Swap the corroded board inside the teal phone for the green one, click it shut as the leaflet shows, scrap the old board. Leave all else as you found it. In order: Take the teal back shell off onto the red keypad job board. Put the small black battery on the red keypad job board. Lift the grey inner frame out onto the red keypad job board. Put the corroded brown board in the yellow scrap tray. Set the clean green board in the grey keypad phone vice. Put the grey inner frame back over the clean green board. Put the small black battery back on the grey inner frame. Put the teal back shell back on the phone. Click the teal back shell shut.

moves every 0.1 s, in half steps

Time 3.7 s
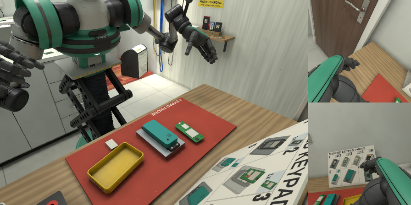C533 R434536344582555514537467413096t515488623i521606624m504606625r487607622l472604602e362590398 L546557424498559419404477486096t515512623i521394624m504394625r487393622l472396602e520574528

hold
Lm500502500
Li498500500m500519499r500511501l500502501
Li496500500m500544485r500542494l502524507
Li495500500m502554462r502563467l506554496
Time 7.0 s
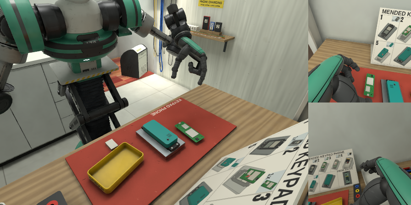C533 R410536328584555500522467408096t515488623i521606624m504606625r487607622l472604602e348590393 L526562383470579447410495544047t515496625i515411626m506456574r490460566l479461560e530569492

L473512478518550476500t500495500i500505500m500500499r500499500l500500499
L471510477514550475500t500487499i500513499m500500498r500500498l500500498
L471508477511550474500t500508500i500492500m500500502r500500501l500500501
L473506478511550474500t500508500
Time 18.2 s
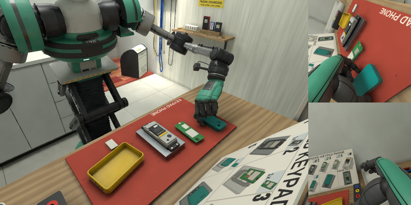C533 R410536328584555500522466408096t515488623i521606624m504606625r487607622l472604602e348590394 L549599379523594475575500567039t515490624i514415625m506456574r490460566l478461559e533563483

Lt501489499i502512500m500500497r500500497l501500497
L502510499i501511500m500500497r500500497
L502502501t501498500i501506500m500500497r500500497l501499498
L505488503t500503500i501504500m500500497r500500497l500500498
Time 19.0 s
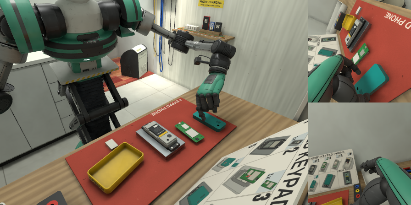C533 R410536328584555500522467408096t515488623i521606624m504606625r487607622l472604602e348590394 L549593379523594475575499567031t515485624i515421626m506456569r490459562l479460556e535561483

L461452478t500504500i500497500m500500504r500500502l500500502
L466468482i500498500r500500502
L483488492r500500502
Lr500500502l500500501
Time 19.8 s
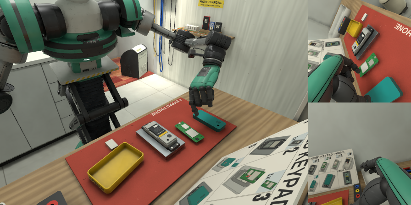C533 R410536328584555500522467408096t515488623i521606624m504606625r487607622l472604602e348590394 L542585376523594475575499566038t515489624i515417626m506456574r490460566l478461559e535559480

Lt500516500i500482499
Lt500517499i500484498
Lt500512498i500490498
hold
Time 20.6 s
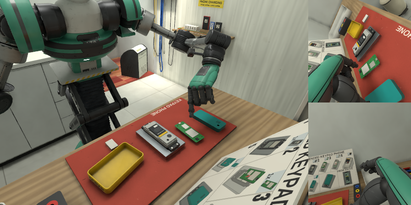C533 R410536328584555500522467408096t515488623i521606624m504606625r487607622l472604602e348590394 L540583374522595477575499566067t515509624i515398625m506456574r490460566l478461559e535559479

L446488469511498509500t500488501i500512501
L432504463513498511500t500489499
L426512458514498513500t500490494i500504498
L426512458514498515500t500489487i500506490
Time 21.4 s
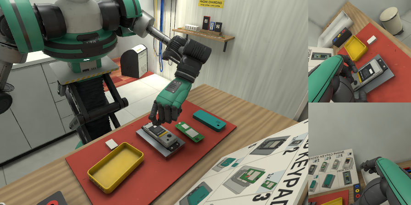C533 R410536328584555500522467408096t515488623i521606624m504606625r487607622l472604602e348590394 L509588359503600497574500568028t516482607i516422608m506456574r490460566l478461559e528561456

L456522475508498508500t500497499i500501500
L475526486503500503500t500494499i500504500m500500498r500500498l501500499
L488518495501500502500t500499500i500502499m500501500r499500500l501500500
Lt500498500i501504498r500500499
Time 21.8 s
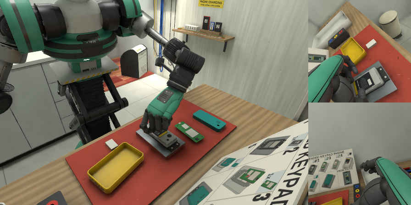C533 R410536328584555500522467408096t515488623i521606624m504606625r487607622l472604602e348590394 L504592356500600500573500568023t516479606i516425608m506457573r490460565l479461559e524563451

L500500500t500503500i500500499m500500501r500500501
Lt500502500
L501502502i500499501
L502512501
L502522499500502500500
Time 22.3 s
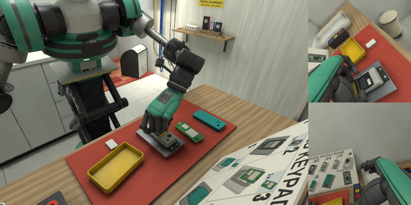C533 R410536328584555500522467408096t515488623i521606624m504606625r487607622l472604602e348590394 L504593356500600500573500568025t516481606i516425608m506456574r490460566l479461559e524563451

L500518500
hold
hold
hold
Lt500496500i500505500
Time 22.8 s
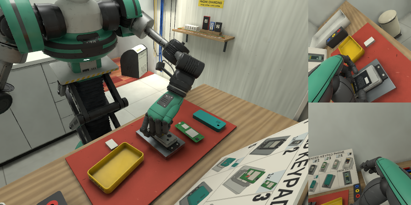C533 R410536328584555500522467408096t515488623i521606624m504606625r487607622l472604602e348590394 L504595356500600500574500568025t516481606i517425608m506456574r490460566l479461559e524564451

hold
Li501505500
Li501505500
Lt501497500i501505500
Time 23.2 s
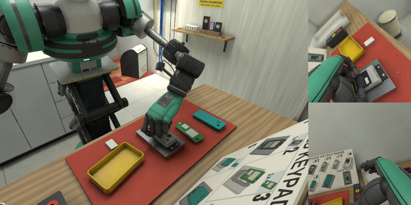C533 R410536328584555500522467408096t515488623i521606624m504606625r487607622l472604602e348590394 L504595356500600500574500568018t516477606i517432608m506456574r490460566l479461559e524564451

L500500500t500501500i500501500
Lt500499499i500502498m500500499r500500499l500500499
Lt500496498i500504497m500500497r500500497l500500498
Lt500497499i500503499l500500497
Lt500496499i501505499m500500497r500500497
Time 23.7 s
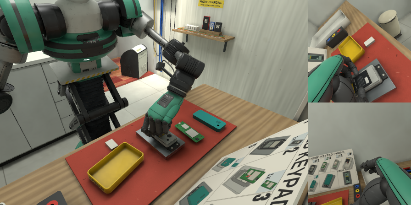C533 R410536328584555500522467408096t515488623i521606624m504606625r487607622l472604602e348590394 L504595356500600500574500568017t517476606i517431608m506456571r490460563l479461557e524564451

Lt500496499i501506498m500500497r500500497l501499498
Lt500495499i501507498m500500497r500500497l501499498
Lt500494498i501508497m500500497r500500497l501499498
hold
Lm500500497r500499497l500500498
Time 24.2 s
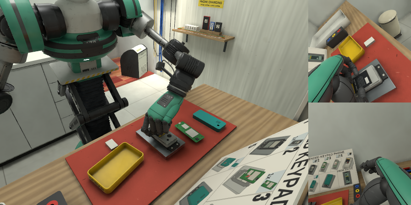C533 R410536328584555500522467408096t515488623i521606624m504606625r487607622l472604602e348590394 L504595356500600500574500568017t517476607i517432608m506456567r490460560l479460554e524564451

L500498500
L500494500m500500497l500500498
L500490500
L500486500m500499498r499499499l500499499
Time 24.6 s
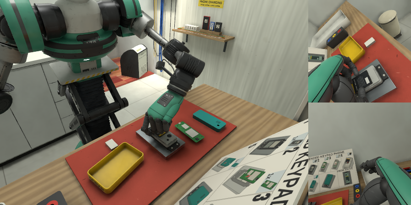C533 R410536328584555500522467408096t515488623i521606624m504606625r487607622l472604602e348590394 L504594356500600500574500568017t517476607i517432608m506456564r490459557l479460552e524564451

L501484502
L501478504
L509482518r500499499l500499499e515492517
L518494541e521498540
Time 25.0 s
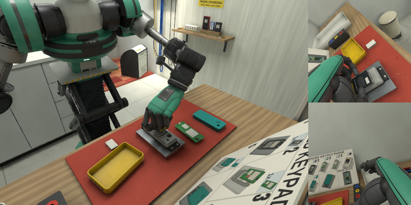C533 R410536328584555500522467408096t515488623i521606624m504606625r487607622l472604602e348590394 L504591357500600500574500568018t517476607i517432608m506455563r490458557l478459551e525562452

L528508563
L534516578
L536524584
L535526580
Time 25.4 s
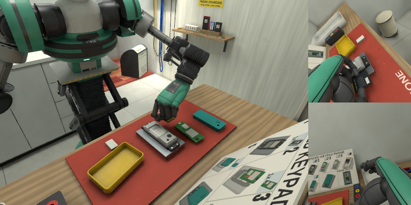C533 R410536328584555500522467408096t515488623i521606624m504606625r487607622l472604602e348590394 L512594373500600500574500568018t517476607i517432608m506455563r490457556l478458551e530565468

L528530563
L516538537
L507538517
L501530504
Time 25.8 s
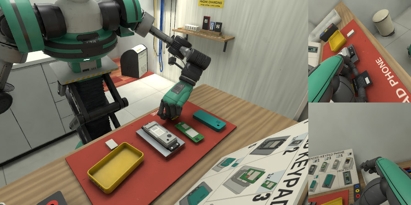C533 R410536328584555500522467408096t515488623i521606624m504606625r487607622l472604602e348590394 L516601382500600500574500568018t517476607i517432608m506455563r490457556l478458551e531567478

L500518500
L500508500
hold
hold
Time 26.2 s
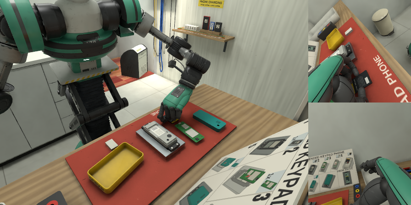C533 R410536328584555500522467408096t515488623i521606624m504606625r487607622l472604602e348590394 L516604382500600500574500568018t517476607i517432608m506455563r490457556l478458551e531567478

Lt500497499i501504499
Lt501500500i500501500
Lt500501500i500499500
Lt500502500i500498500
Lt499503500i499497500
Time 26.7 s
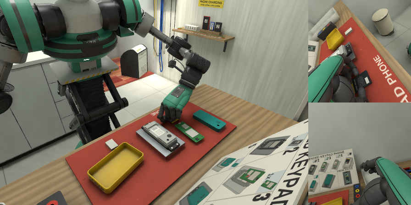C533 R410536328584555500522467408096t515488623i521606624m504606625r487607622l472604602e348590394 L516604382500600500574500568018t517477607i517431608m506455563r490457556l478458551e531567478

Lt499504500i499497500
Lt499508502i499492500m500501504r500500503l500501503
Li499492502m500502507r500501504
Li499493501m500502507r500503504l501502506
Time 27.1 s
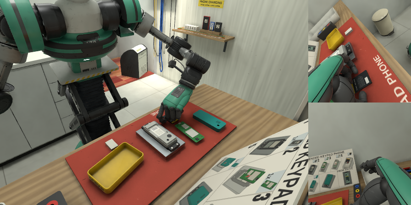C533 R410536328584555500522467408096t515488623i521606624m504606625r487607622l472604602e348590394 L516604382500600500574500568028t516483608i516425608m506456565r490458558l478459552e531567478

Lt499502500i499495501m500500506r500502505l500501503
Lt499501500i499496501m500499504r500501505l500500503
Lt500501500m500499503r500499503l500500502
Lr500500502
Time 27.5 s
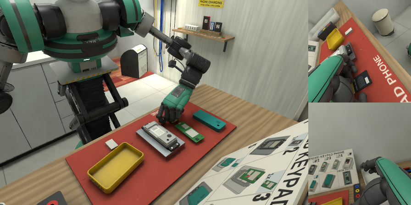C533 R410536328584555500522467408096t515488623i521606624m504606625r487607622l472604602e348590394 L516603382500600500574500568033t515486608i516421609m506457574r490460564l478460558e531567478

Li499497501m500500501r500500502
L500492500l501500501
L500478500
L494464487i500500501
L485456463i500502500l500501501
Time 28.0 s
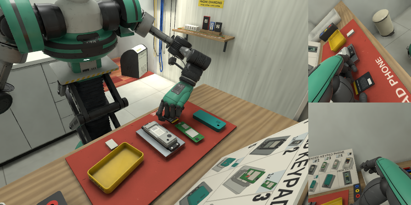C533 R410536328584555500522467408096t515488623i521606624m504606625r487607622l472604602e348590394 L516601382500600500574500568034t515486608i515418610m506457574r490460566l479460559e531566477

L477458438
L471466419
L467470412
L468474415
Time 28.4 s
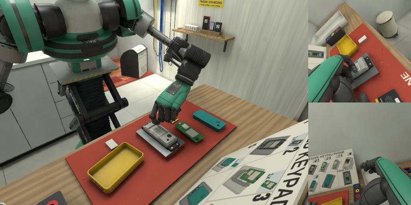C533 R410536328584555500522467408096t515488623i521606624m504606625r487607622l472604602e348590394 L510592366500600501574500567033t516486608i515420610m506457574r490460566l478461560e528564460

L475486432
L483506455
L491514475
hold
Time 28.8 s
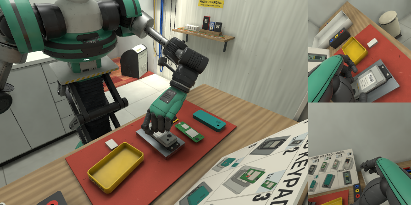C533 R410536328584555500522467408096t515488623i521606624m504606625r487607622l472604602e348590394 L506592355500600501574500568033t515486608i515420610m506457574r490460566l478461560e524562449

L499502498
hold
hold
L499510502
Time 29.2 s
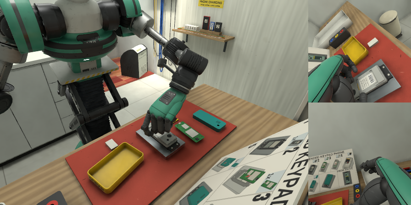C533 R410536328584555500522467408096t515488623i521606624m504606625r487607622l472604602e348590394 L505592354500600500574500568033t515486608i515420610m506457574r490460566l478461560e524562449

L499520502
L501524502
L500520500
L500512500
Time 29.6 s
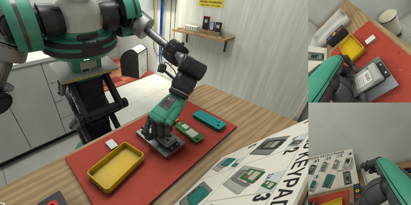C533 R410536328584555500522467408096t515488623i521606624m504606625r487607622l472604602e348590394 L505597355500600500574500568033t515486608i515420610m506457574r490460566l478461560e523564450

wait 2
Lt501497498i501503498
Lt501494498i501505498
Li501505498
Lt500495499
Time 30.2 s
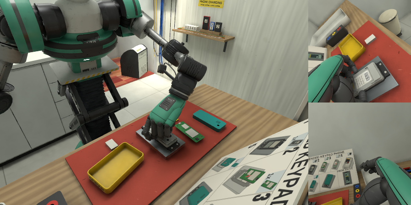C533 R410536328584555500522467408096t515488623i521606624m504606625r487607622l472604602e348590394 L505597355500600500574500568027t516482607i516424608m506457574r490460566l478461560e523564450

Lt500501500i501505500
Lt500499500i500502500
Lt501495499i501506498m500500498r500500498l501500498
Lt501489497i501509496m500500497r500500497
Lt501489497i502510496m500500497r500500497l501500497
Lt501488497i502511497m500500497r500500497
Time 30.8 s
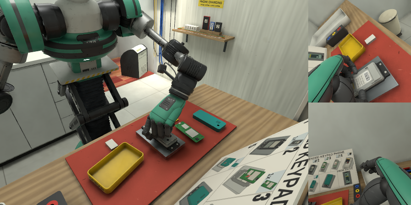C533 R410536328584555500522467408096t515488623i521606624m504606625r487607622l472604602e348590394 L506597355500600500574500568024t517481606i517426607m506457572r490460564l479461558e523564450

Lm500500497r500500497l501500497
Lm500500497r500500497
Lm500500497r500500497l500500498
Lm500500497r500499497l500500498
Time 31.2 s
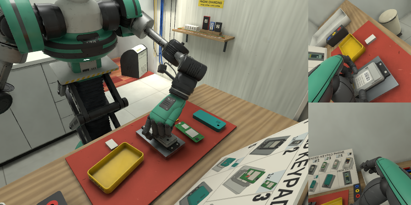C533 R410536328584555500522467408096t515488623i521606624m504606625r487607622l472604602e348590394 L506597355500600500574500568024t517480607i517426608m506456567r490460560l479461554e523564450

L498498501
L500494500m500500497r500499498l500499498
L500490500
L498486501
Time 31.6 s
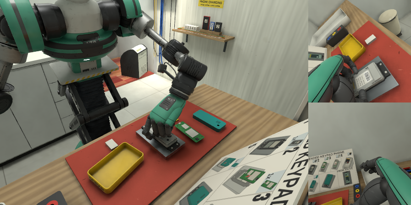C533 R410536328584555500522467408096t515488623i521606624m504606625r487607622l472604602e348590394 L506597355500600500574500568024t517480607i517427608m506456564r490459558l479460552e523564450

L498482501m500499499r499499499l500499499
L500488500
hold
Lr500498499l500499500
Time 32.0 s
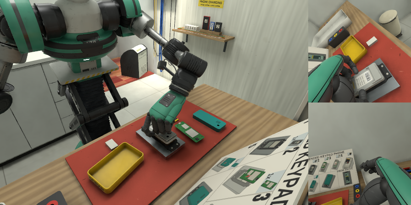C533 R410536328584555500522467408096t515488623i521606624m504606625r487607622l472604602e348590394 L505594355500600500574500568024t517480607i517427608m506456563r490458557l478459551e523563450

hold
hold
L507486517e514492515
L516478535
